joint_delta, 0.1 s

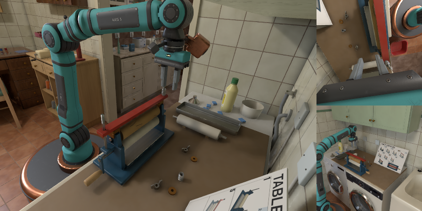R joints 20 1 80 0 98 -81, 622 -208 286, 0 0 -100, -87 49 0, 35. Base. Camera 626 -764 510, -6 87 -49, 99 10 7

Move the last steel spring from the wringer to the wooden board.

R441467537502498560500 B500500500
